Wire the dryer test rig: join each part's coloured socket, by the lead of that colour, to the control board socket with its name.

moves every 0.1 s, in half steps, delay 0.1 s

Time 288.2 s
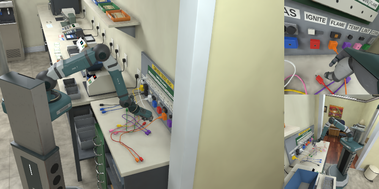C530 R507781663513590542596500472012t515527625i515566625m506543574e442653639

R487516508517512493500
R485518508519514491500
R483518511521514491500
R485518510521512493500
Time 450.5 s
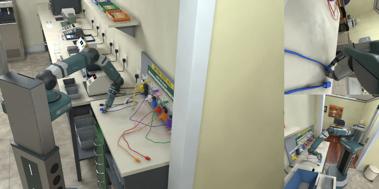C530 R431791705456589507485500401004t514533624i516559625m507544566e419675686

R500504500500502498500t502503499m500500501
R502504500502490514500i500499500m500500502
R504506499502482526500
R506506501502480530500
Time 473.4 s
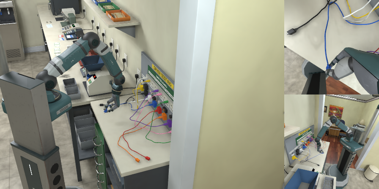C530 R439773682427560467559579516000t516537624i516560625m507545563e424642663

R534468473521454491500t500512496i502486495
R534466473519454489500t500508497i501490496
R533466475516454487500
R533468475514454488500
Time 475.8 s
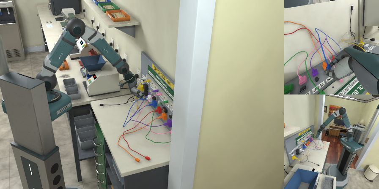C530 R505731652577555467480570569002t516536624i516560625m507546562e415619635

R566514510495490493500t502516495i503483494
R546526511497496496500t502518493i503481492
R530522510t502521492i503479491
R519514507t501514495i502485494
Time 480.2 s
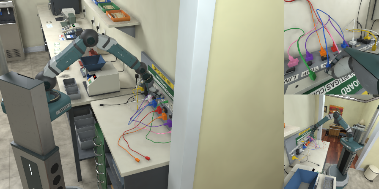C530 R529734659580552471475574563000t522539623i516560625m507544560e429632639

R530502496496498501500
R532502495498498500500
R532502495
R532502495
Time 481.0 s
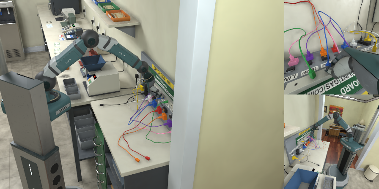C530 R530734660580553472472575560000t525541622i516561625m507544560e429633640

R512506486
R514506486
R516506485
R520504487500502498500
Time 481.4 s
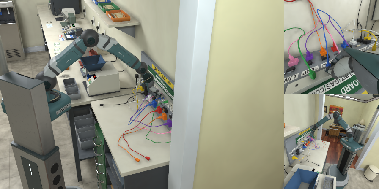C530 R529734659581552471475574562000t524540622i515561625m507544561e429632639

R525504488498500498500
R529502490498498500500
R533502491498498500500
R535502491498500498500
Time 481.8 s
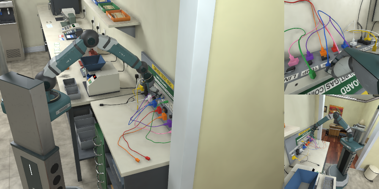C530 R530734659580553472472575560000t526542622i515561625m507544561e429633639

R533502491500500498500
hold
R531502491
hold
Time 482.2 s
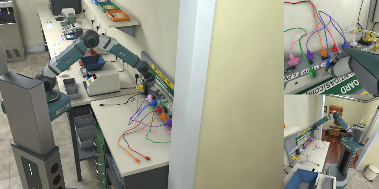C530 R530734659580553472471575560000t526543622i515562625m507545561e430634639

hold
R523504489503504493500
R514506486505506491500
R514506484
R515504482501504496500
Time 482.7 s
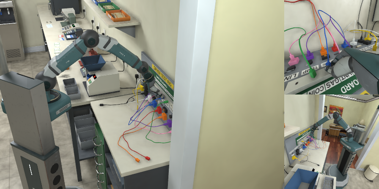C530 R530734659581552471474575561000t526543622i515562625m507545561e429633639

R518502483
R522502485500500498500
R526500486498498498500
R530500487498498500500
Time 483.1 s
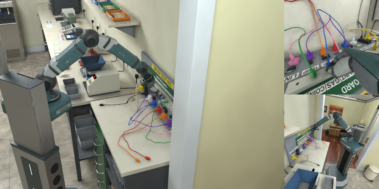C530 R530734659581552471474575561000t526543621i515563626m507545562e429633639

R533498489498498500500
R537498490
R537498490500500498500
hold
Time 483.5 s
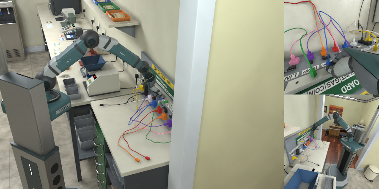C530 R531734659580553472471575559000t526544621i515563626m507545562e430634639

hold
R525500490501500494500
R517502489
R508504489
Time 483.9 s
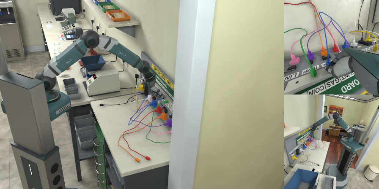C530 R531734659580554472470575559000t526545621i515564626m507545562e430634639

R504504489
hold
hold
R505502491t495518491i505472489
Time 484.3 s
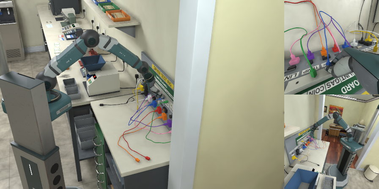C530 R530734659580552472471575559000t526544621i515564626m507545562e429633639

R501502492500500498500t498506498i501490498
R495504491501500496500t500499500i500501500
R484508490501500494500t500497500i500503500
R476508489501500492500t500497499i500503499
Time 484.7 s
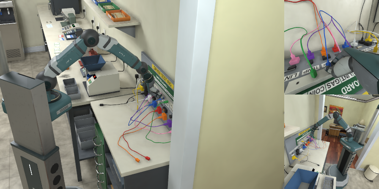C530 R529734658582551473473576560000t525542622i515566626m507545562e428632639

R474506490503500491500t500498500
R479506493503500493500
R483504494501500494500
R490502498t497495501i500498500m500499503
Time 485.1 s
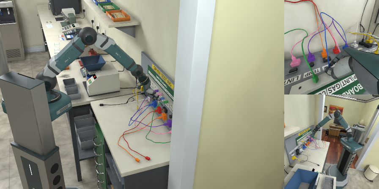C530 R524736657585546474477576561002t525540622i515568625m507545563e425629638

R494502499500500498500t494492502i500497500m500499506
Rt492492502i500497500
hold
Rt496497501m499500503
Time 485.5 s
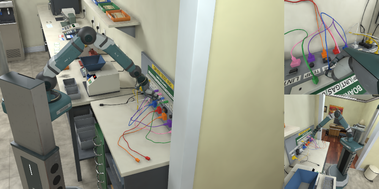C530 R524736656585546474478576561008t519532624i515566625m507544568e425628638

Ri500499500m499500504
Rt498498500m499500505
Rm500500506
Rm500501506
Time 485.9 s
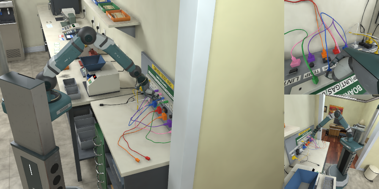C530 R524736657585546474478576561010t516530624i515565625m506543573e425628638

Rm500501506
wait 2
Rm500501502
R498502500m500501500
R498508502
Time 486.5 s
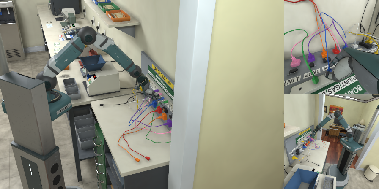C530 R524736657585546474478576561010t515529624i515565625m506543578e425628638

R499510504500498500500m499501499
hold
Rm500500499
hold
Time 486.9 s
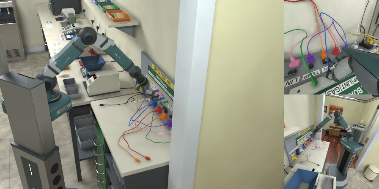C530 R523737657585546474477576561010t515529624i515564625m506543576e426629638

Rm500501499
Rt500504500i501495500m500500499
Rm500500499
Rt500504500
Rt500504500i500497500
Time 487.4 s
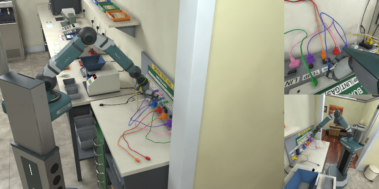C530 R523737657585546474477576561005t515532624i516560625m506543575e426629638

Rt500502499i500497499
Rt501512496i502487495m500500498
Rt501513496i502486495m500500497
Rt501512496m500500497
Rt501512496i502489496m500500497
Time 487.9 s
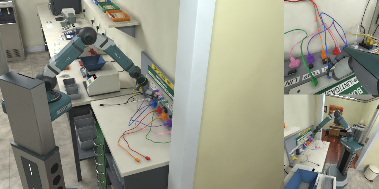C530 R523737657585546474477576561000t516537623i516554624m506543572e426629638

Rt501513495i502488495m500500497
R502500500t501514495i502487495m500500497
R504496499t501515495i503486494m500500497
R506494499t501516494i503485493m500500497
R508492499t501518494i503483493m500500497
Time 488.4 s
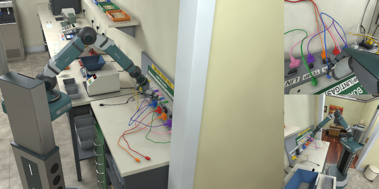C530 R523737657585546474477576561000t517538623i518554624m506544567e425629638

R510492499t501518493i502482492m500500497
R512494502i502483492
R517494504t500514495i501486494m500501498
R523494507t500510497i501490497m500501498
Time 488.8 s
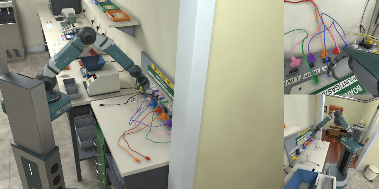C530 R524736657585546474477576561000t516538623i516554624m506544564e426629638

R527496506500500498500t500508498i501492498
R529496508t499506498i501494498
R527496508t499505499i501496499
R531492507t498504499i500497499m500500501
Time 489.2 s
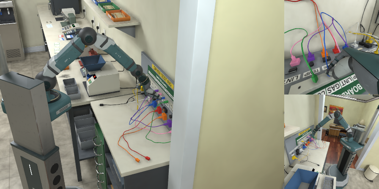C530 R525735657585547474477576560000t518537624i517553624m506545563e426629638

R533494507t498503499i500498500m500500502
R535494507501500496500t498502499i500499500m500499503
Rm500499504
Rt497501500i499500500m500499504
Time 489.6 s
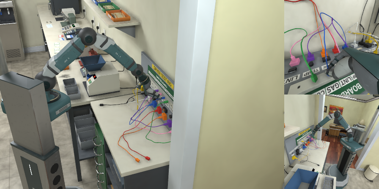C530 R525735658584547474477576561000t518537624i518554625m506544566e427630638

Rm500500503
Rt497503500i499498500m500500502
Rt497503499i499497500m500500501
R531496503t497502499i499498500m500501500
R520498501i499499500
R512500500t497501500m500500501
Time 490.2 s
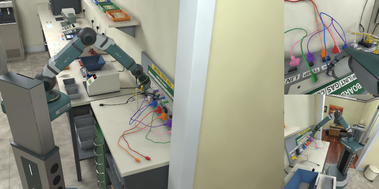C530 R525735658584547474477576561000t518537624i517554625m506543568e426629638

R506502499
R502502498t498501500i500499500m500500502
Ri500499500m500501502
hold
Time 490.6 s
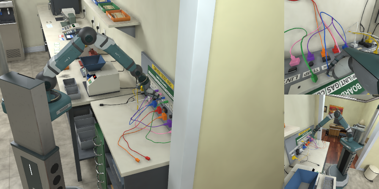C530 R525735657585546474478576561000t517537624i516555625m506543569e426629638

Rm500500502
hold
Rm500500502
R502502500t499498500i500502500
R500502500t499494500i499506500m500500502
R498504498t499493500i499508500m500500502
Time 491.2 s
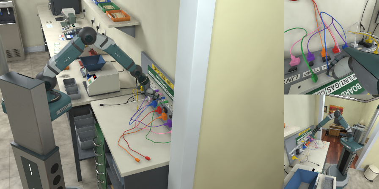C530 R525735657585545474478576561000t516535624i516557626m507543571e426629638

R495506497t499494500i499508500m500500503
R493504497i499504500
Rm499501502
Rm499502502
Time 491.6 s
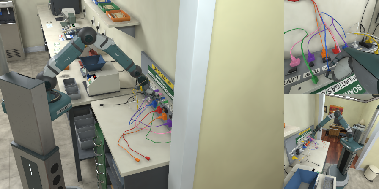C530 R524736657585545474478576561009t515529624i515564626m507542573e425629638

R500500498
Rm500502502
hold
Rm500502501
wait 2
R488490502t500499500i500501500
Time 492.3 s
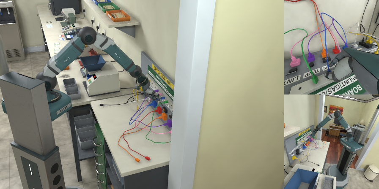C530 R524736657585545474478576561011t515529624i515564626m506544575e425628638

R472480500
R458474488504504499500i500501500m499500500
R451482473510514497500m500499500
R466510448516526496500m500499499
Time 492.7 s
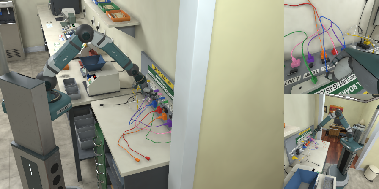C530 R517732655585545473480575563012t515528624i515565626m506545575e419622636

R483540430521538495500
R492554420525542492500m500499499
R492554420525542490500
R490552419525542492500
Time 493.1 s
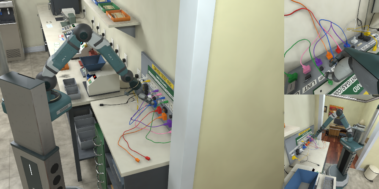C530 R513740640578547458503564577012t515528624i515565626m506544575e423625631

R490552419525542492500
R492552418525540490500
R492552420525540488500
R492552418527540488500
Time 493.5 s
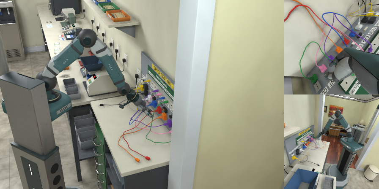C530 R511750625567551446528550582011t515528624i515565626m506544574e428629626

R492552418527540488500
R492552418526540486500
R492552416526540486500
R490552417526538484500
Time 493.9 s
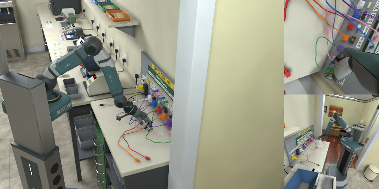C530 R509761608555557438556530577011t515528624i515565626m506544574e435638618

R490552419526538484500
R490550423524536484500
R492550430522532485500
R495550452515520490500
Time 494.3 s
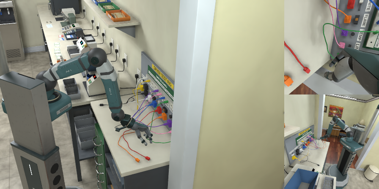C530 R506774589543564436580506560011t515528624i515565626m506544574e442652606

R496548472507510495500
R498538488502504498500
R499526496
R498516500
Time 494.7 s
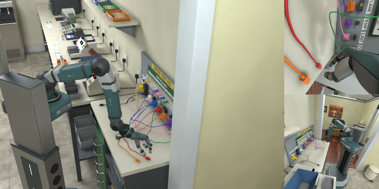C530 R506784583540566436585500553011t515528624i515565626m506544574e445660603

hold
R500502502
hold
hold
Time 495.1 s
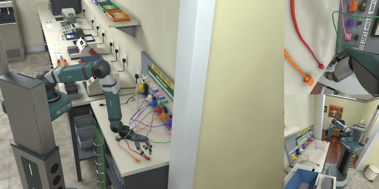C530 R506785584540566436584500554011t515528624i515565626m506544574e445661603

R500500500
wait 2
R500502500499498504500t500499500i500502500
R502506502498496510500
R502510502498496514500
R502514502496496515500
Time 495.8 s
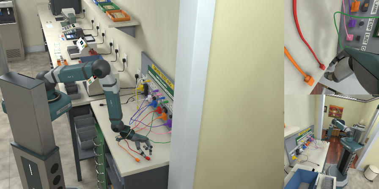C530 R506786584538567436583506555013t515527624i515567626m506544574e445660603

R500518502496494513500
R500520502498496510500
R500520502
R500516502500500502500
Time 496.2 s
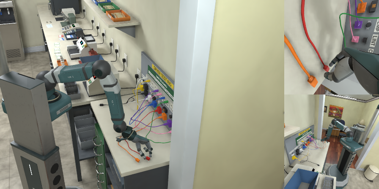C530 R506791584534569436581513558013t515527624i515567626m506543574e446662603

R500510500
hold
R500504500500500502500
hold
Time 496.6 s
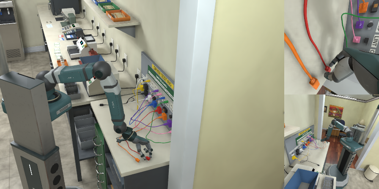C530 R506791584535569436581513558013t515527624i515566625m506543574e446663603

hold
R498506498t500505500i500496500
hold
Rt500505500i501496500
Rt500504500i501494500
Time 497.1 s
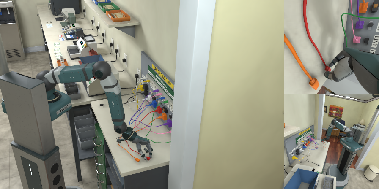C530 R506791584535569436581513558008t515531624i515564626m506543574e446663604

Rt500504500
Rt500504500i501493500
Rt500501500i501496499
Rt501509497i502487496m500500498
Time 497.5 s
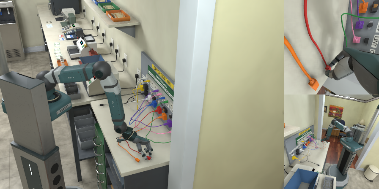C530 R506791584535569436581513558004t515534625i515562627m506543574e446663604

Rt501516494i503481493m500500497
Rt501512496i502486495m500500497
R495506497502504498500t501509497i502488496m500500497
R495506497505506493500t501506498i502490497m500500497
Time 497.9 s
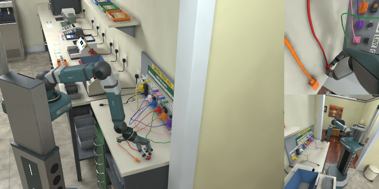C530 R506791584535569436581513558001t515536624i515560626m506544571e446663603

R498506498509508491500t500505499i501492498m500500497
R498506498510510488500t500505499i501494498m500500497
R497506496508508489500t500504499i501495499m500500497
R497506496505506493500t501504499i501496499
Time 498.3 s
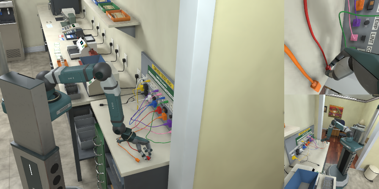C530 R506792584536569438584504554002t515534624i516559626m506544568e446665603

Rm500500499
R498506498502502500500m500500501
Rt501503499i500496499m500500502
hold
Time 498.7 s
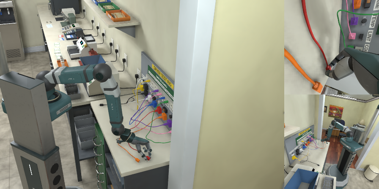C530 R506792584537570439586499551003t515534624i516560626m506544567e447666603

Rt502506498i501494498m500500502
Rt503514496i502487496m500500501
R500502498t504522492i504478491m500500499
R498486498t504525490i505474489m500500497
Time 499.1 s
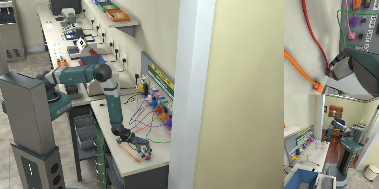C530 R506792584537570439586499551001t515536624i516560626m506544569e447666603

R496466501
R485440510499496506500t502518494i503481493m500500497
R467424521496492513500t501511497i502488496m500500497
R446422534495488519500t501512496i502487495
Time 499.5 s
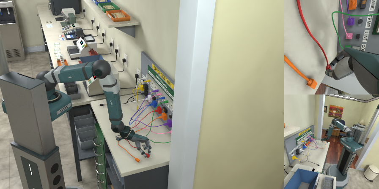C530 R504783586536570439585503553001t516536624i516559626m506544565e443653605

R432428543494484525500t502515495i503484494m500501498
R426430545494482529500t502518493i503482493
R425432550494480529500t503520492i504479492
R426440558492476527500t502523491i504477490
